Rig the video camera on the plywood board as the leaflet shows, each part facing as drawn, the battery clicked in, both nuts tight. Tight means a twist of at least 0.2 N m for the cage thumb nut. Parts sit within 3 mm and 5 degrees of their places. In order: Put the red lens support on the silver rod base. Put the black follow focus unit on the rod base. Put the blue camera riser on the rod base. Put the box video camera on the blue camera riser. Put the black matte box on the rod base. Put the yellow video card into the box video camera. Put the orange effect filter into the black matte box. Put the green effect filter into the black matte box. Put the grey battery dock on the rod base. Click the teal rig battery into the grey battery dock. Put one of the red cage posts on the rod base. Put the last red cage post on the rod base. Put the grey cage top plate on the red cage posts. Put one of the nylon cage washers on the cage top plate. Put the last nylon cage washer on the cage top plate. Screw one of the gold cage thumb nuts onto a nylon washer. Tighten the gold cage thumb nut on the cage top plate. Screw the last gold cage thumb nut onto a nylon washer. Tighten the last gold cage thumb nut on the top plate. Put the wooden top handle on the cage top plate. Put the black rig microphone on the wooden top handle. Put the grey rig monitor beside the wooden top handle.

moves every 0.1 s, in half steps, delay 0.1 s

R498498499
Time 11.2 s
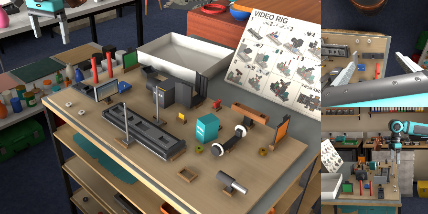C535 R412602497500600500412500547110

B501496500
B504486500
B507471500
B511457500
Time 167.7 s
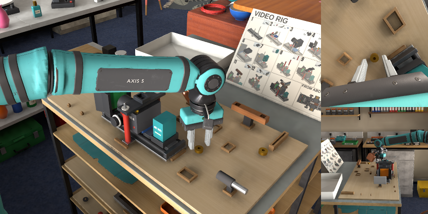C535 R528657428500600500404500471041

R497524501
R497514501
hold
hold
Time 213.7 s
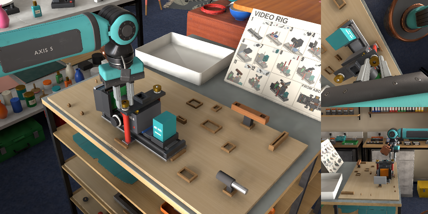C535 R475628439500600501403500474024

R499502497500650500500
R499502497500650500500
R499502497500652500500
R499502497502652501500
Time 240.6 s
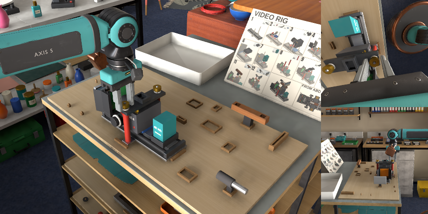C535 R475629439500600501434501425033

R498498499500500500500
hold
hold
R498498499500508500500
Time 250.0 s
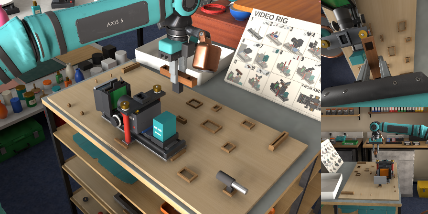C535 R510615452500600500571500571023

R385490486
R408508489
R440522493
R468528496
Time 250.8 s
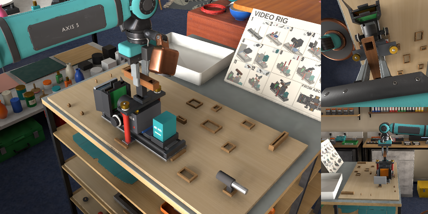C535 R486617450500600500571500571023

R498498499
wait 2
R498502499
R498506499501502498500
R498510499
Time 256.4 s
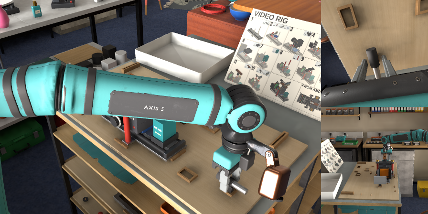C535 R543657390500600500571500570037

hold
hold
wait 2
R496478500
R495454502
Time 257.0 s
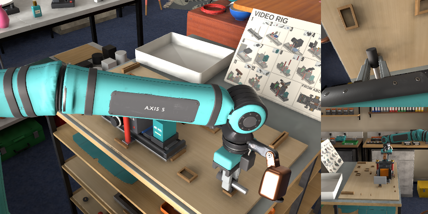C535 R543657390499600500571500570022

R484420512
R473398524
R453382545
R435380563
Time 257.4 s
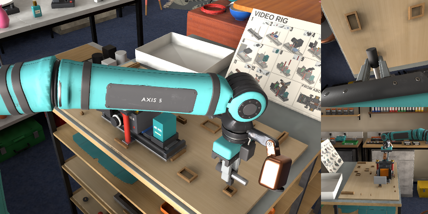C535 R541646393500600500571500570022

R420384577
R411392586500500500500
R405400592
R402406597
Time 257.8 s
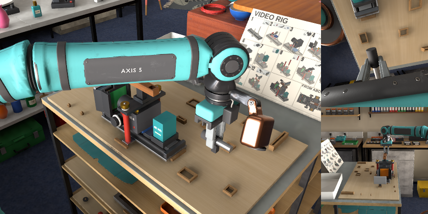C535 R531630403500600500571500570022

R399412600
R397418604
R394426604
R393430606
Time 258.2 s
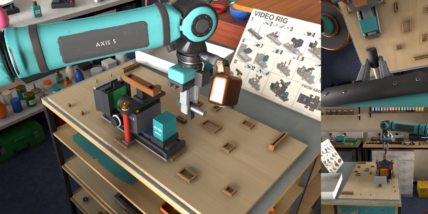C535 R514614421500600500571500570022

R390436607
R390442609
R390450609
R392460608
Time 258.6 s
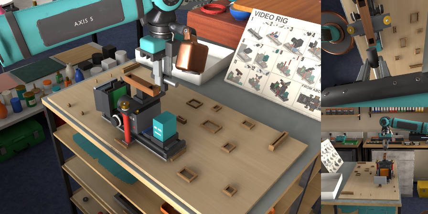C535 R500605436500600499571500570022

R400476598
R412494589
R429514569
R448532551
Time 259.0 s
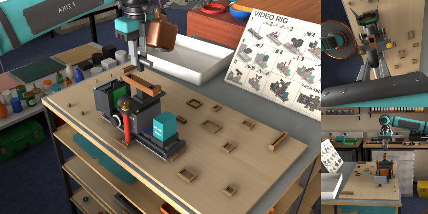C535 R484600452500600500571500570022

R469542529
R485540515
R494526503
hold
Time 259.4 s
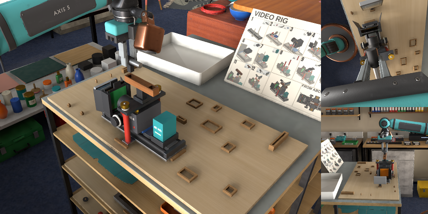C535 R478606459500600500571500570022

hold
hold
hold
R498502499
R498506499500502500500
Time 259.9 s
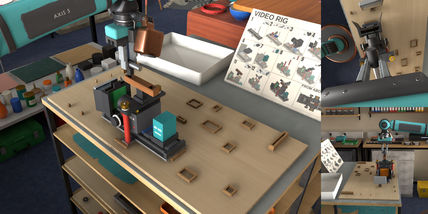C535 R478608459500600500571500570022

R498510499
R498510499
R498508499
R498506499
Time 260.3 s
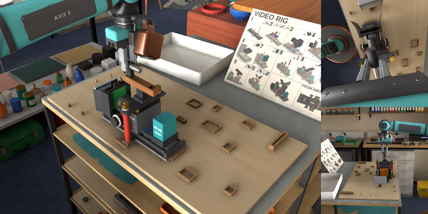C535 R478610459500600500572500570022

hold
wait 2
R498498499
R498500499
R498508499
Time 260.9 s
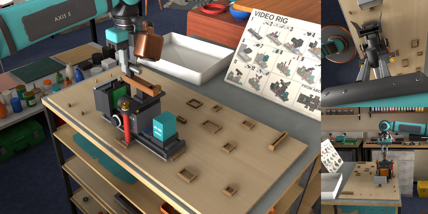C535 R478610459500600500572500569022

R498514499
R498514499
hold
hold
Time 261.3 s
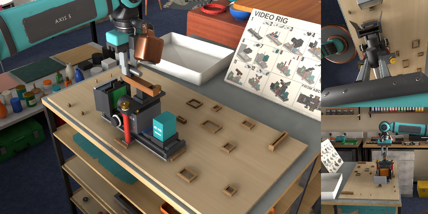C535 R478613459500600500572500569022

hold
R498500499500500500510
R498498499500500500507
hold
hold
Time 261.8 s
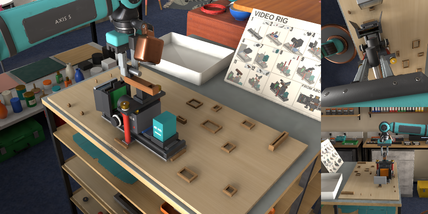C535 R478613459500600500572500569029

hold
hold
R499476497
R498452499500498500500
R496426500500496500500
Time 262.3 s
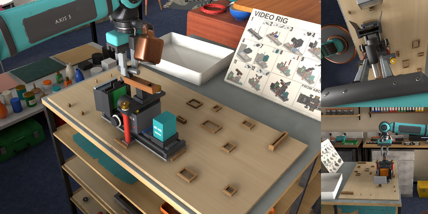C535 R478612459500600500572500569029

R492418507500488500500
R478430524500466500500
R464452546500440500500
R450478564500418500500
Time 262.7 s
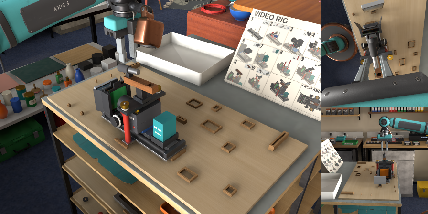C535 R477601460500600500568500574029

R442498574500406500500
R441516577502400501500
R439530576502400501500
R441544577502400501500
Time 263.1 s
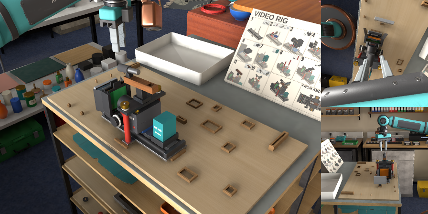C535 R469599471500600499526501597029

R439560576502400501500
R441580577502400501500
R441598575502402501500
R449616566503416499500
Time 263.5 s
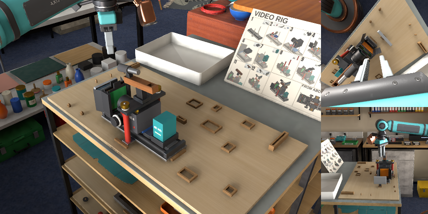C535 R460608484500600499471501596029

R458622553503432499500
R472618535503454499500
R482606520502472501500
R491586509502486501500
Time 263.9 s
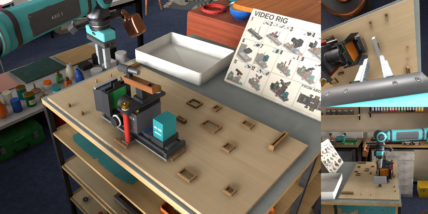C535 R452629494500600500433501574029

R495566502
R496538500
R498518499
hold
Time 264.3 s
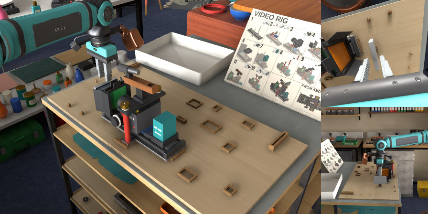C535 R452639495500600500430500571029

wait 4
R499498497
R501498498
hold
R501498498
hold
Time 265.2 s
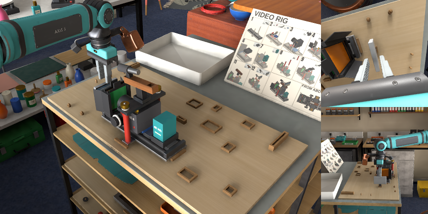C535 R452640495500600500430500571029

R499498497
hold
R499500497
R498512499
R500528500
R500538500
R500542500
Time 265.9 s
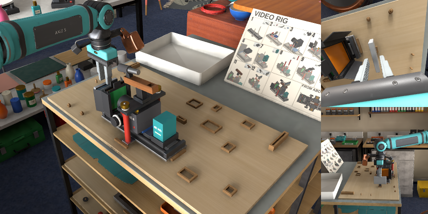C535 R452641495500600500430500571029

R499536497
R498528499
R498516499
hold
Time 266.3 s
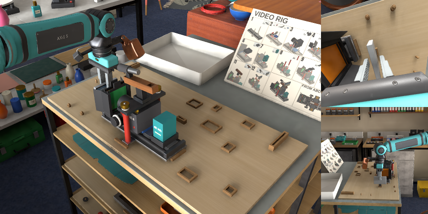C535 R452648495500600500430500571029

hold
R499498497500500500471
R499498497
hold
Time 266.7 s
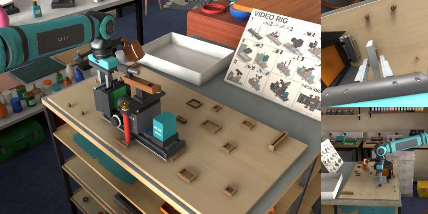C535 R452649495500600500430500571028

hold
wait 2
R499476497
R499450497
R499410497
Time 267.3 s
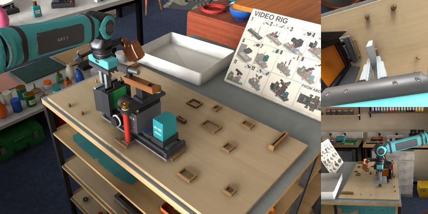C535 R452649495500600500430500571012

R499378497
R501350498
R503336495
R513332480
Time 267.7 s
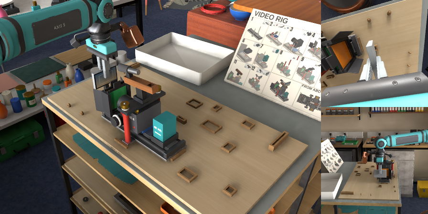C535 R452632495500600500430500571012

R527336462
R546350439
R564366419
R579388399
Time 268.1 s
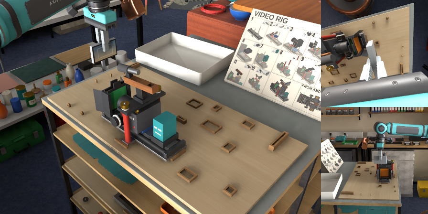C535 R455606491500600501430499571012

R588406386
R596426377
R601442370
R605464368
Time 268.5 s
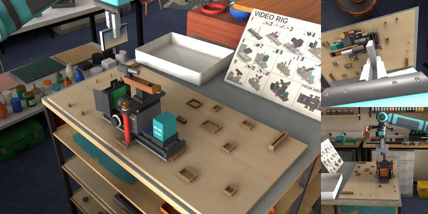C535 R470589472499600501430499571012

R604482370498502499500
R595508378
R582526394
R561546419
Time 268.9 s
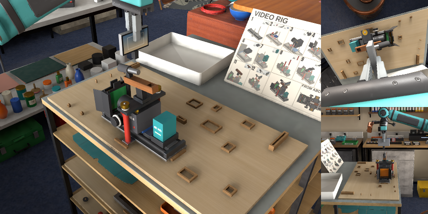C535 R485586454499600501430499572012

R541558445
R523558469
R510550485
R501530494
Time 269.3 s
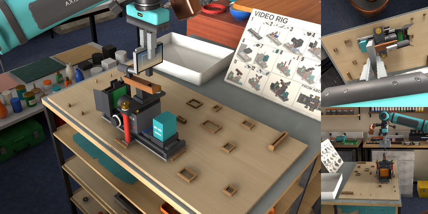C535 R493594444499600500430499572012

hold
R496502498
hold
hold
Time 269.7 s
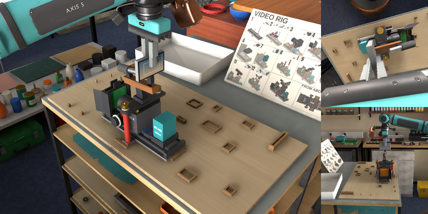C535 R493598443500600500430500572012

R498500499501500498500
R498504499503498499500
R496508498
R497510496
R497510496
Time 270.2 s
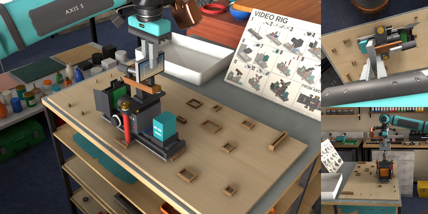C535 R494599443500600501430499571012

R499508497
R498504499
hold
hold
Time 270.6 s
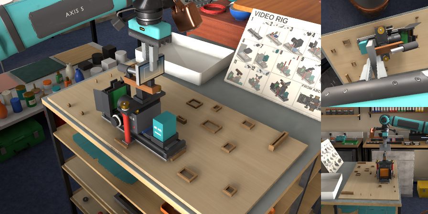C535 R494601443500600501430499571012

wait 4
R496498498
hold
hold
R497502496
R500506496
R501510494
R503510495
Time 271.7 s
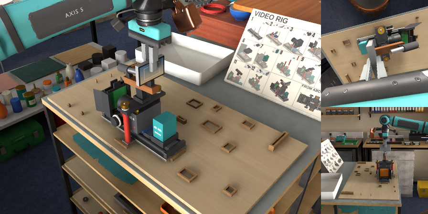C535 R494602442500600501430499571012

R501510494498500499500
R500508496
R499506497
hold
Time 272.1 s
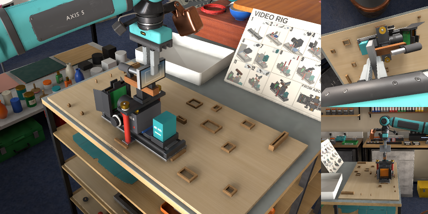C535 R494604442500600501430500571012

R498500499
hold
hold
hold
R496498498500500500511
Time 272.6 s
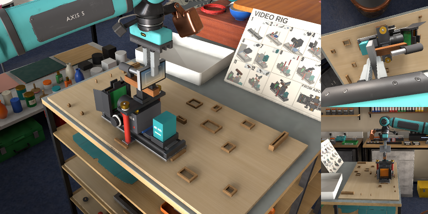C535 R494604442500600500430500571012

hold
hold
R498498499
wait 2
R496476498
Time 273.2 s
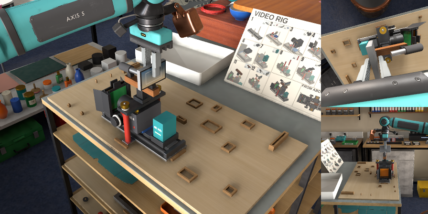C535 R494605442500600500430500571023

R496452498
R496420498
R498402499
R498396499
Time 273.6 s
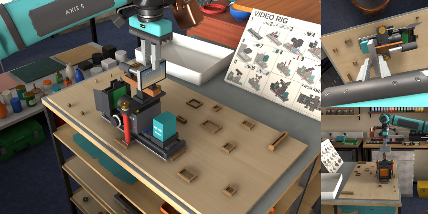C535 R494597442500600500430500571023

R496404498500500500540
R496432498500500500540
R496460498500500500540
R496482498500500500521
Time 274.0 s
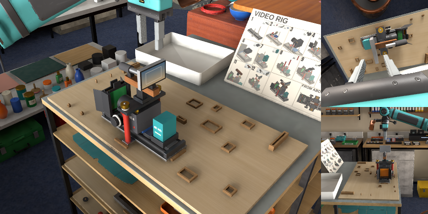C535 R494583442500600501430500571060

hold
hold
hold
hold
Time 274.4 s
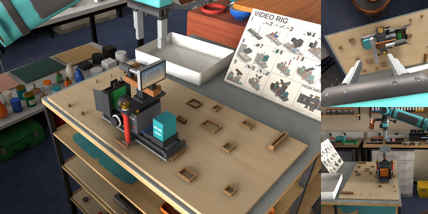C535 R494582442500600500430500571070

hold
hold
hold
hold
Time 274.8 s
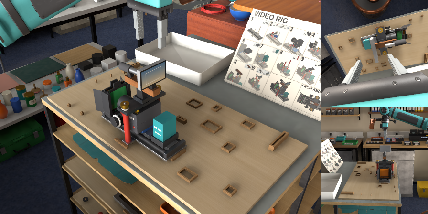C535 R494582442500600500430500571070

hold
hold
hold
hold
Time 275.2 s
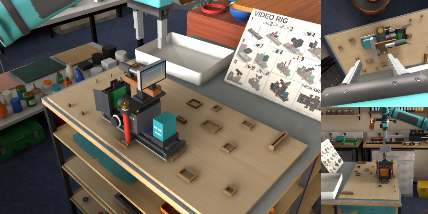C535 R494582442500600500430500571070

done
